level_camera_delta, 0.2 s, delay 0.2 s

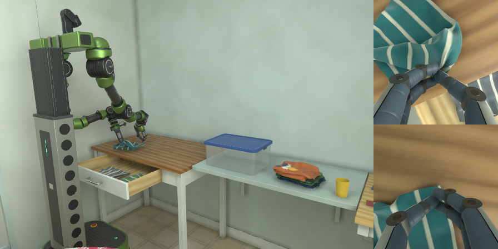R -384 574 2231, 18 95 24, 89 -6 -44, 0, tips 0 -4 144, 12 3 147, -12 4 146. L -527 531 2064, 23 94 25, 34 17 -92, 0, tips 0 6 145, 12 -4 147, -12 -4 147. Base. Camera 1400, 0 20 98, 100 2 0

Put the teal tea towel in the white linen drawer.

R502500499500500500500t500502500i500498498m500498499 L500500500t500473483i500522488m500521488 B500500500
